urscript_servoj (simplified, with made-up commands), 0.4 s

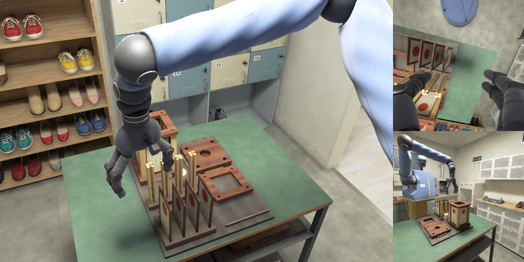R joints 127 17 -111 106 -71 31 87, 693 26 264, 0 0 -100, 0 100 0, 116, tips 0 -73 177, 15 66 178, -15 66 178. Torso joints 643. Base. Camera 116 265 880, 65 -46 -61, -56 -83 2
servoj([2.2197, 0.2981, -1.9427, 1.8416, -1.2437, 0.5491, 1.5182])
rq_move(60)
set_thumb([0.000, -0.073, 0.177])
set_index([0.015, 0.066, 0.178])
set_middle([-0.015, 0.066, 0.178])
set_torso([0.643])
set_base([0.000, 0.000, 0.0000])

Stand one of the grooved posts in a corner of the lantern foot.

servoj([2.2206, 0.2985, -1.9415, 1.8427, -1.2444, 0.5499, 1.5192])
rq_move(110)
set_thumb([0.000, -0.060, 0.177])
set_index([0.015, 0.047, 0.178])
set_middle([-0.015, 0.047, 0.178])
